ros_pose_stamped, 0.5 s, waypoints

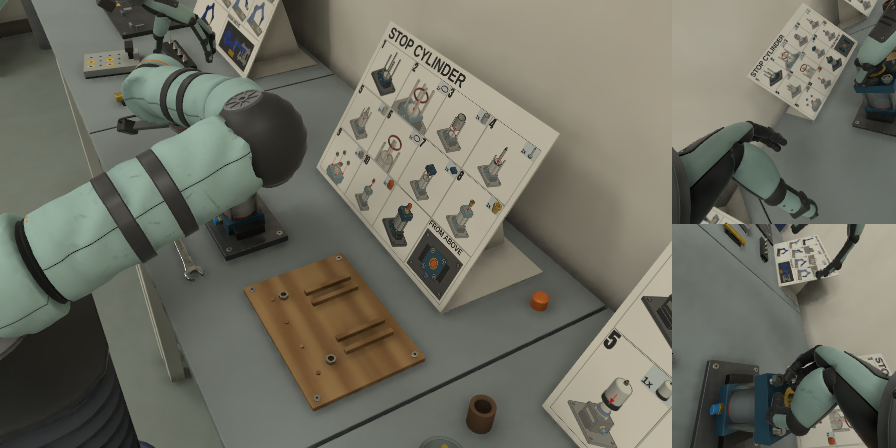R 450 112 124, 15 -15 -98, 71 71 0, 7, tips 14 25 91, 15 53 92, 5 36 62. L 469 331 213, 0 0 -100, -94 34 0, 74, tips 12 4 105, 20 -82 105, 6 -83 105. Camera 221 -711 687, 36 68 -64, 88 -47 0
right_pose: {position: {x: 0.4499, y: 0.1116, z: 0.1244}, orientation: {x: 0.380, y: 0.919, z: -0.041, w: 0.100}}
right_gripper: {position: 0.0074}
right_thumb: {thumb_x: 0.0143, thumb_y: 0.0248, thumb_z: 0.0907}
right_index: {index_x: 0.0151, index_y: 0.0534, index_z: 0.0921}
right_middle: {middle_x: 0.0054, middle_y: 0.0362, middle_z: 0.0617}
left_pose: {position: {x: 0.4692, y: 0.3315, z: 0.2126}, orientation: {x: 0.575, y: -0.818, z: 0.002, w: 0.001}}
left_gripper: {position: 0.0741}
left_thumb: {thumb_x: 0.0125, thumb_y: 0.0042, thumb_z: 0.1045}
left_index: {index_x: 0.0198, index_y: -0.0822, index_z: 0.1053}
left_middle: {middle_x: 0.0056, middle_y: -0.0827, middle_z: 0.1053}

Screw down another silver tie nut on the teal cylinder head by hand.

right_pose: {position: {x: 0.4400, y: 0.1286, z: 0.1242}, orientation: {x: 0.380, y: 0.917, z: -0.044, w: 0.112}}
right_gripper: {position: 0.0073}
right_thumb: {thumb_x: 0.0143, thumb_y: 0.0250, thumb_z: 0.0907}
right_index: {index_x: 0.0151, index_y: 0.0535, index_z: 0.0922}
right_middle: {middle_x: 0.0054, middle_y: 0.0362, middle_z: 0.0623}
left_pose: {position: {x: 0.4699, y: 0.3305, z: 0.2125}, orientation: {x: 0.575, y: -0.818, z: 0.002, w: 0.001}}
left_gripper: {position: 0.0742}
left_thumb: {thumb_x: 0.0126, thumb_y: 0.0042, thumb_z: 0.1045}
left_index: {index_x: 0.0197, index_y: -0.0815, index_z: 0.1053}
left_middle: {middle_x: 0.0055, middle_y: -0.0832, middle_z: 0.1053}
